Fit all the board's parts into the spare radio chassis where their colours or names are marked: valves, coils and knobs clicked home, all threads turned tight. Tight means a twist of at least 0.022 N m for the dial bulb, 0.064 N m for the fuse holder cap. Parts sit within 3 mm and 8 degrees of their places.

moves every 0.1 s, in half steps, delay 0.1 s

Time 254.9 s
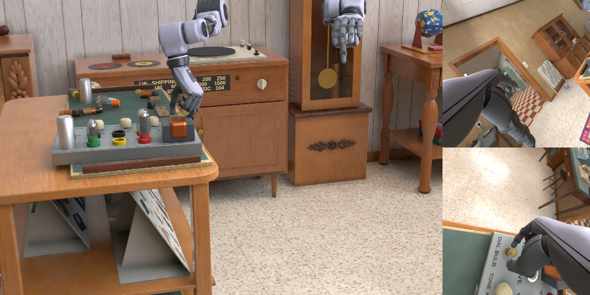C518 R469626711458591496589541482014t515526624i522567625m505544574r489540566l473537560e493565789 L584584716486580442528559576096t515512623i526395624m505394625r484394622l460398603e610590835

R499500503500458500500i500496500
Rt500503500
R498500501501496502500t500503500i500501500
Rt500503500
R500500500500512500500t500503500
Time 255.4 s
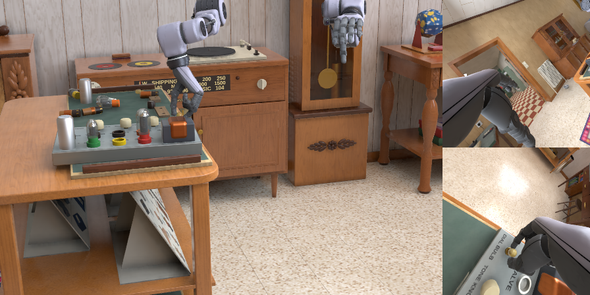C518 R469626711460590485591541506008t515531624i522564626m505544574r489540566l473537560e492564788 L584584716486580442528559576096t515512623i526395624m505394625r484394622l460398603e610590835

R499500498500530500500t500503500
R500500496500556500500t500502499i500496499
R499502494500584500500t500505499i499491498m500500498r500500498l500500498
R496502493500602500500t501509497i499488496m500500497r500500497
R494500494499604498500t501510497m500500497l500500497
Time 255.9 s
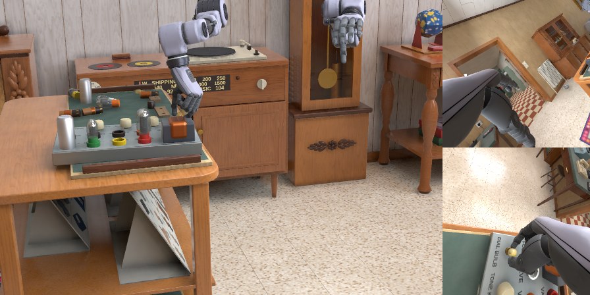C518 R468627711458590507582541461006t515533624i522563625m505544573r489540565l473537559e493565789 L584584716486580442528559576096t515512623i526395624m505394625r484394622l460398603e610590835

R492500495497604499500t502511497i499490497m500500497r500500497
R492500495498604501500m500500497r500500497l500500498
R492500498500604500500t502510497m500500497l500500498
R492500498500604500500m500500497r500500497l500500498
R491500501500606500500
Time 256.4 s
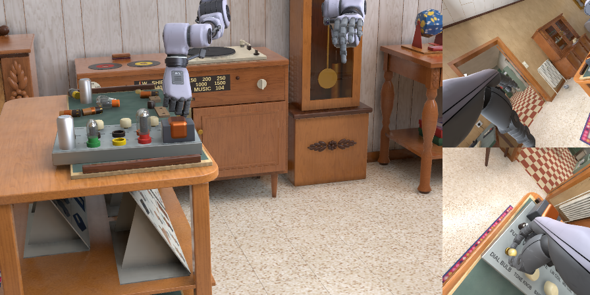C518 R468627711483591539513541410004t514534624i522563625m505544568r489540561l473537555e495566790 L584584716486580442528559576096t515512623i526395624m505394625r484394622l460398603e610590835

R492500502501606502500m500500497r500501497l500501498
R493500504501606502500
R494500506498606501500m500500497r500501498l500501498
R494500506498604501500
R495500508500606500500
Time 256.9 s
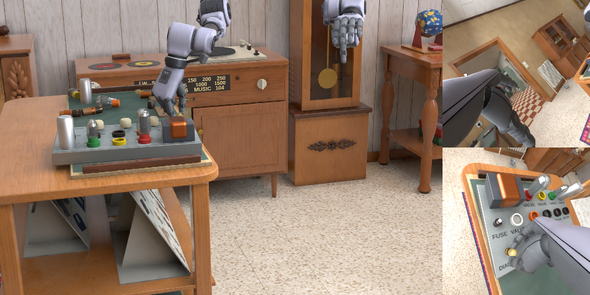C518 R467627712523591535431540441004t514534624i522562625m505544564r488541557l473539553e495565788 L584584716486580442528559576096t515512623i526395624m505394625r484394622l460398603e610590835

R496500509502606499500t503510497m500501499r500501499l500501499
R498500508502604499500
R500500507500608500500
R502500508501606502500
R502500508502604499500
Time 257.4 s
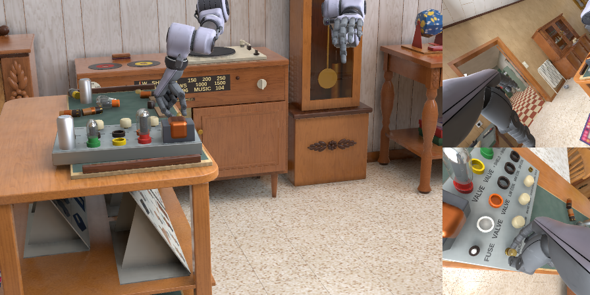C518 R468627713542591499413541526005t515533624i522562625m505545563r488542556l472539551e494561785 L584584716486580442528559576096t515512623i526395624m505394625r484394622l460398603e610590835

R504500507502604499500
R506500506500604500500
R507500503500606500500
R507500503500592500500
R505500501502570499500
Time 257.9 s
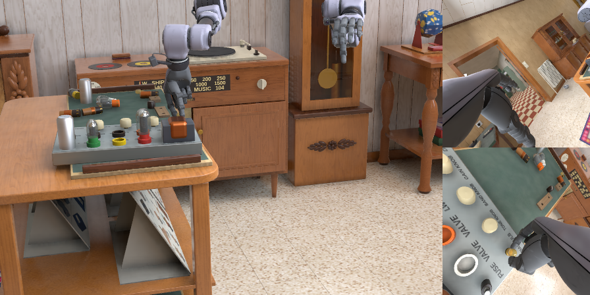C518 R469627713522591464473541587005t515533624i522562625m505545563r488542556l472539551e492558783 L584584716486580442528559576096t515512623i526395624m505394625r484394622l460398603e610590835

R503500501501542497500
R500500500499518498500
hold
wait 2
Rt501505499i499495499
Rt501500500i500499500
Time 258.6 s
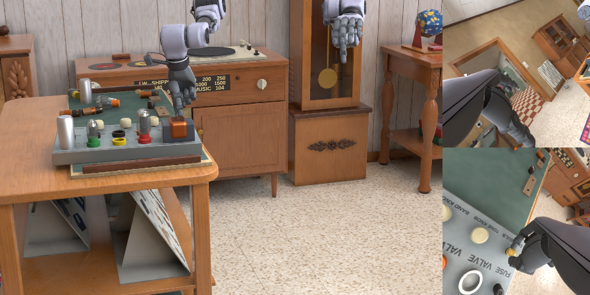C518 R469627713513591459498541591007t514532624i522563626m505545563r488542556l472539551e491558783 L584584716486580442528559576096t515512623i526395624m505394625r484394622l460398603e610590835

R500498500t500499500i500501500
hold
Rt500499500i500501500
Ri500501500
Rt500497500i500503500
Rt500498500
Rt500497500i500501500m500499503r500499502l500499502
Rm500499507r500499505l500499504
Rt501498500m500498507r500499505l501498505
Rm500499507r500499506l500499505
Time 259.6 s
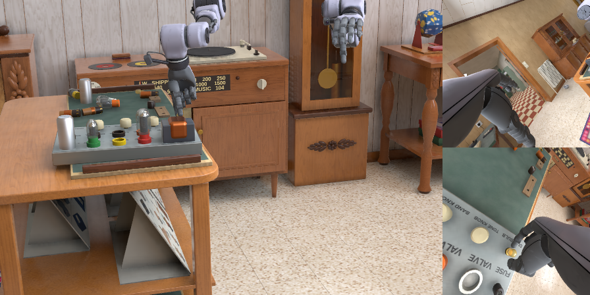C518 R469626713513590459498541591012t514528624i522566626m505544566r488541558l473539553e491558783 L584584716486580442528559576096t515512623i526395624m505394625r484394622l460398603e610590835

R500500500500490500500m500500505r500499505l500499504
R498500501500470500500t500499500i500501500r500499504
R496500500500444500500
R493500500501416502500m500500501r500500501l500500501
R493500497501400502500r500500501
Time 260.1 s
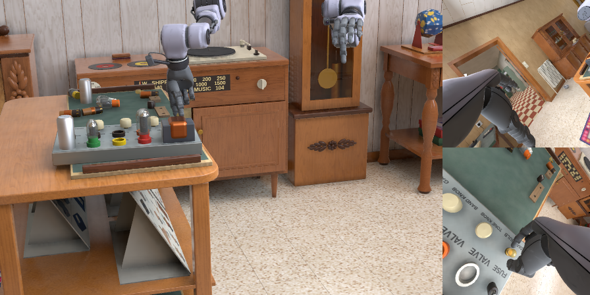C518 R469627713522590463477541588013t515527624i522566626m505543574r489540565l473537559e492558783 L584584716486580442528559576096t515512623i526395624m505394625r484394622l460398603e610590835

R494500494500394500500
R496500493500392500500
R496500493500394500500
R499500494500396500500
R499500494498394501500
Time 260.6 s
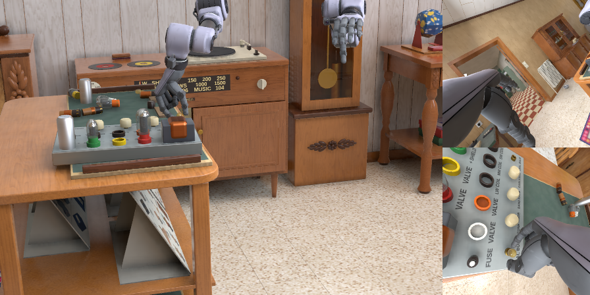C518 R468626713542591494417541539013t515527624i522567626m505543574r489540566l473537560e493559784 L584584716486580442528559576096t515512623i526395624m505394625r484394622l460398603e610590835

R500502493498396501500
R502500492500394500500
R503500493500396500500
R504500495500396500500
R505502497500396500500
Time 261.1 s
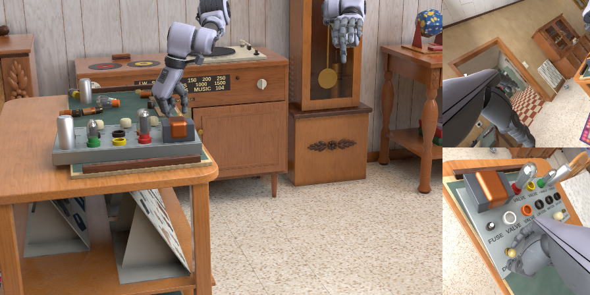C518 R467626712528591532423541451013t515527624i522567626m505543574r489540566l473537560e495564788 L584584716486580442528559576096t515512623i526395624m505394625r484394622l460398603e610590835

R506500494500394500500
R505500497500394500500
R507500500500394500500
R508500502500394500500
R507500500500394500500
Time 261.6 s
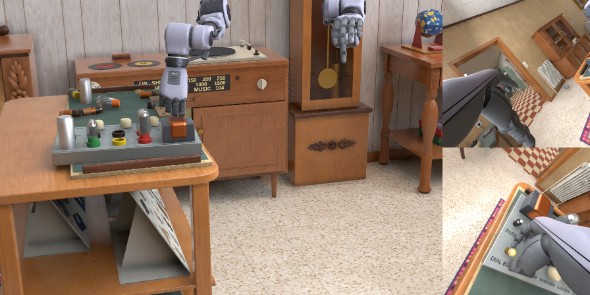C518 R468627712484590540508541409013t515527624i522567626m505543574r489540566l473537560e495566790 L584584716486580442528559576096t515512623i526395624m505394625r484394622l460398603e610590835

R505500501500394500500
R505498504500394500500
R504498507502394499500
R504500507502392499500
R501500506502406499500t500503500i500497500
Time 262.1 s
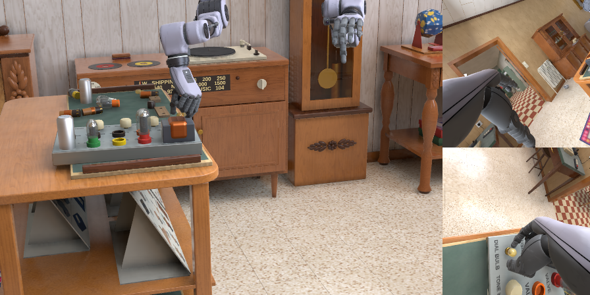C518 R468626711459590512575541449013t515527624i522567626m505543574r489540566l473537560e493566789 L584584716486580442528559576096t515512623i526395624m505394625r484394622l460398603e610590835

R500500504500430500500t500504500i500495500
R499500503500458500500t500504500
R499502503502482499500t500504500i500499500
R498500501t500503500
Rt500503500i500501500
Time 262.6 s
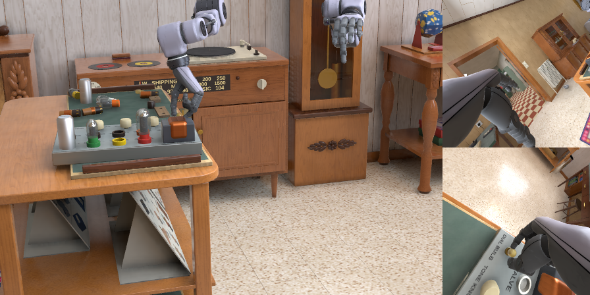C518 R469626711460591485591541506008t515531624i522563626m505543574r489540566l473537560e492564788 L584584716486580442528559576096t515512623i526395624m505394625r484394622l460398603e610590835

R499500498500512500500t500504500
R501500497500530500500
R500500496500556500500t500501500i500496499
R499502494500584500500t500504499i499491498m500500499r500500499l500500499
R497502495500600500500t501508497i499488496m500500497r500500497l500500497
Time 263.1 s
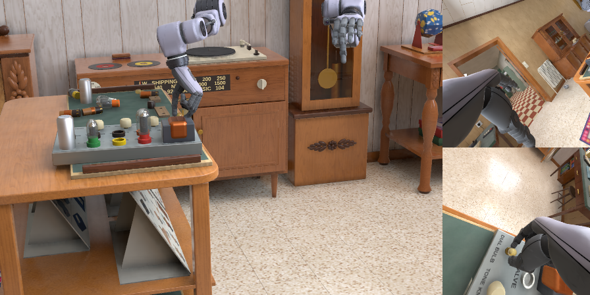C518 R468626711458591495590541485005t515534624i522565626m505543574r489540566l473537560e492564788 L584584716486580442528559576096t515512623i526395624m505394625r484394622l460398603e610590835

R494500494498606501500t501510496i499488496
R492500495498604501500t502512496i499488496m500500497r500500497
R491500496500604500500i499489497m500500497r500500497l500500498
R492498498500606500500m500500497l500500498
R490498499499606503500t503511497m500500497r500500497l500500498
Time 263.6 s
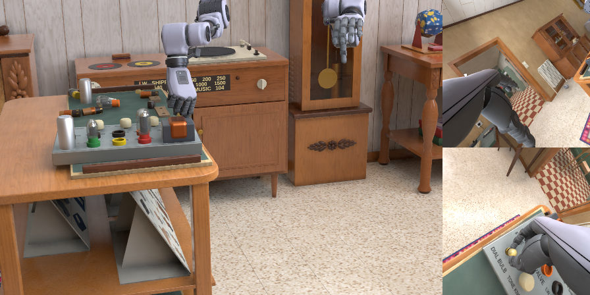C518 R468627711472591532539541417003t514534624i522562625m505543570r489540562l473537556e494566790 L584584716487580442528559576096t515512623i526395624m505394625r484394622l460398603e610590835

R491500501499606503500i499488496m500500497r500500497l500500498
R492500502500604500500
R493500504500606500500m500500497r500501498l500501498
R494500506500606500500
R494500506500604500500
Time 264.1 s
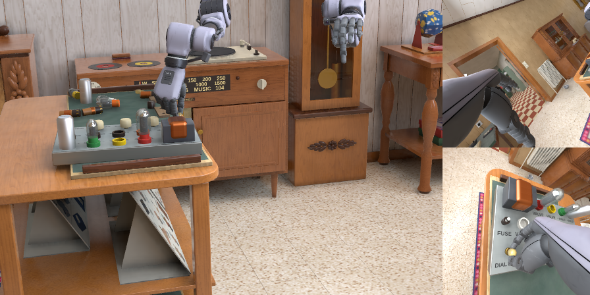C518 R467627712512591540451541423003t515534624i522562626m505543566r489540558l473538553e495565789 L584584716486580442528559576096t515512623i526395624m505394625r484394622l460398603e610590835

R495500508500606500500m500501498r500501499l500501499
R498500508500606500500
R498500508500606500500
R500500507502604499500m500501499r500501499l500501499
R502500508502606499500
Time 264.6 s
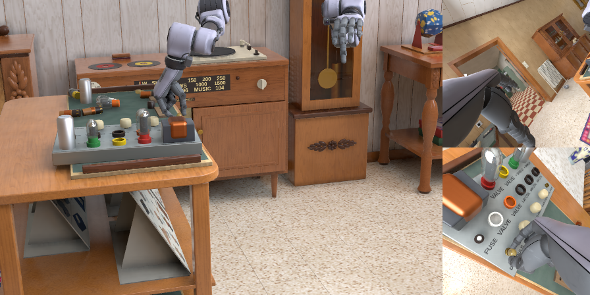C518 R468627713540591511409541498004t514534624i522562625m505544563r488542557l473539552e494562786 L584584716486580442528559576096t515512623i526395624m505394625r484394622l460398603e610590835

R504498507502606499500
R506498506500606500500t504508498i500493498
R508500505500604500500t505504499i500496499m500500501r500500501
R508498502500606500500t506505499m500499503l500500501
R506498499501594497500t506506499i499495499r500500502
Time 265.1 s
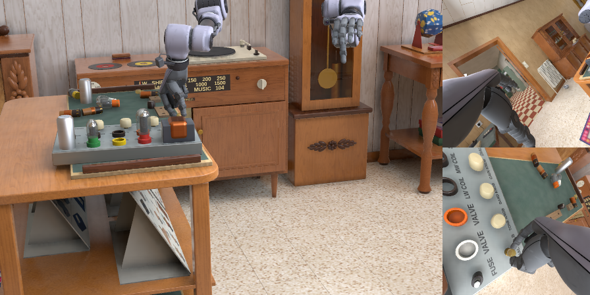C518 R469627713532591472449541576003t512535624i522561625m505545562r488542556l472540551e493559783 L584584716486580442528559576096t515512623i526395624m505394625r484394622l460398603e610590835

R502500496499570498500t506508498i500493498m500500501r500500501
R502500499500542500500t504509497i499491497m500500499r500500499
R500502500500518500500t504510497i499490497l500500499
Rt505512496i499489496m500500498
hold
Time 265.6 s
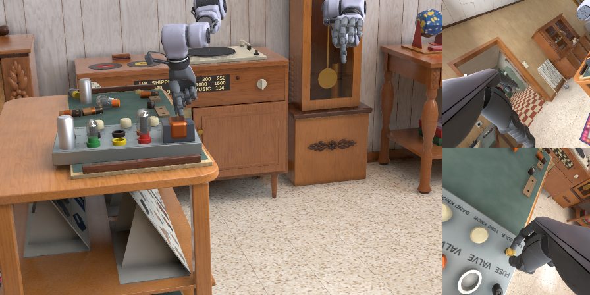C518 R469626713512591460497541591004t514534624i522561625m505544564r488542557l472540552e492558783 L584584716486580442528559576096t515512623i526395624m505394625r484394622l460398603e610590835

R499500498499500498500t505511497
Ri499490497
R499500498500500500500
hold
hold
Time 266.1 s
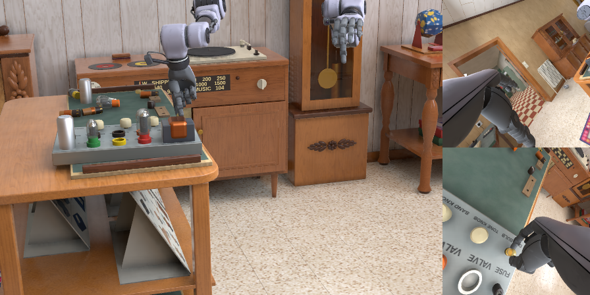C518 R469626713513591460498541591003t513535624i522561625m505545563r488542556l472540551e491558783 L584584716486580442528559576096t515512623i526395624m505394625r484394622l460398603e610590835

R498502501t503506498i500495498
Rt500499500i500499500
R499504498i500501500
R499502498
Rt501500500i500501500
Rt501499500i500501500
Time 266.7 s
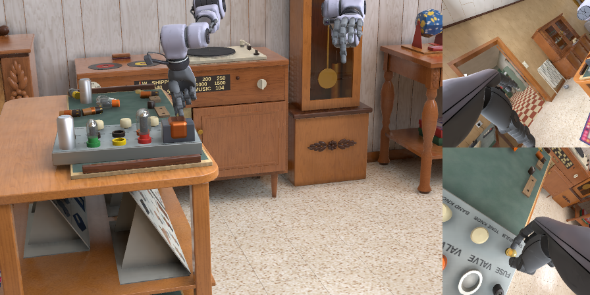C518 R469627713512591460498541591006t513533624i522563626m505545563r488542556l472540551e491558783 L584584716486580442528559576096t515512623i526395624m505394625r484394622l460398603e610590835

Rt501496500i501505500
Rt501495500
Rm500500501
R500500500t501497500i500499500m500499505r500498505l500499504
Ri500499500m500499506r500498506l501498505
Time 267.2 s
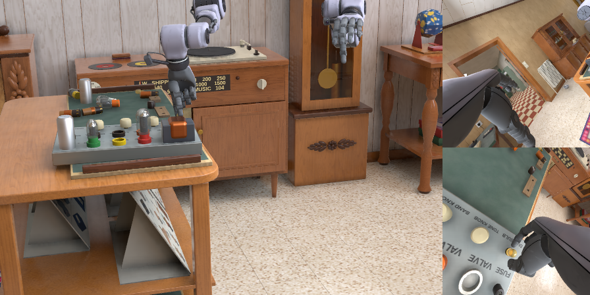C518 R469627713512591460498541591013t514528624i522568625m505545563r488542556l472540551e491558783 L584584716486580442528559576096t515512623i526395624m505394625r484394622l460398603e610590835

Rm500500506r500498507l501498506
Rm500500506r500499505l500499505
Rm500500505r500500504
R500492500m500500504
R500478500m500500502l500500501
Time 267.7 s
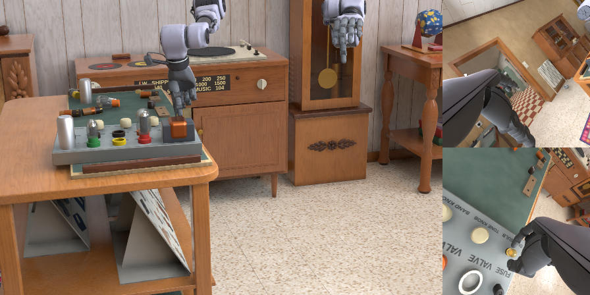C518 R469627713512591460498541591013t514527624i522567625m505544573r489540565l473538559e491558783 L584584716486580442528559576096t515512623i526395624m505394625r484394622l460398603e610590835

R500464500
R500452500
R502450499
R502458499
R500474500
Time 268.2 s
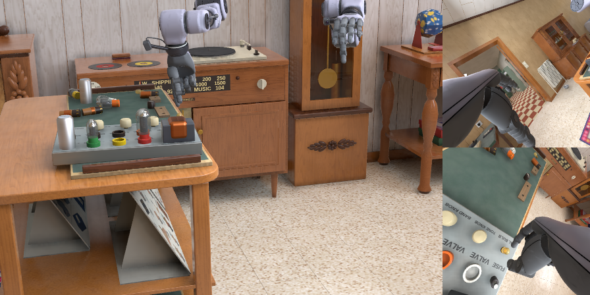C518 R469617713512591459498541591013t514527624i522567625m505544574r489540566l473538559e493559784 L584584716486580442528559576096t515512623i526395624m505394625r484394622l460398603e610590835

hold
R500498500
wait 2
Rt500498501i500502501m500500501
Rt500491502i501511502m500501512
Rt500477502i502523502m500514535
Rt501468499i503533499m500537547
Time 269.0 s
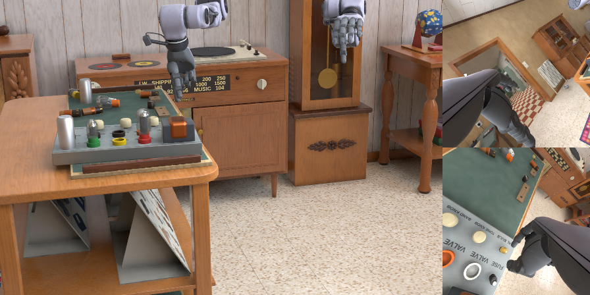C518 R469613713512591460498541591017t514524625i522570627m505543577r489540566l473538559e493559783 L584584716486580442528559576096t515512623i526395624m505394625r484394622l460398603e610590835

Rt501470497m500558538
Ri502516496m500545517
Rm500528502
Rm500512499
hold
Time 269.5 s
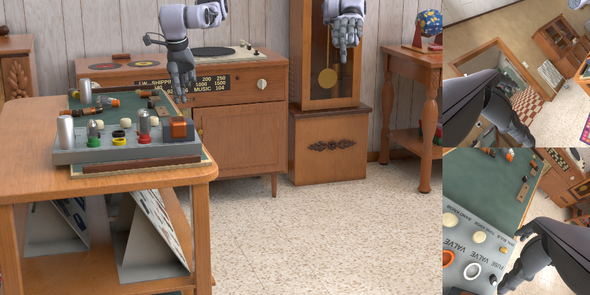C518 R469613713512591460498541591096t515489623i526602626m505600625r489540566l473538559e493559783 L584584716486580442528559576096t515512623i526395624m505394625r484394622l460398603e610590835

R494502501498494501500t500503501i500499500m500493500
R483504506499486505500t500506501i500496499m500488500
R466506514497472511500t500509501i499493499m500488500
R449508520495456515500t500511501i499494499m500491500
R435510528495446519500t500511500i499493499m500491500
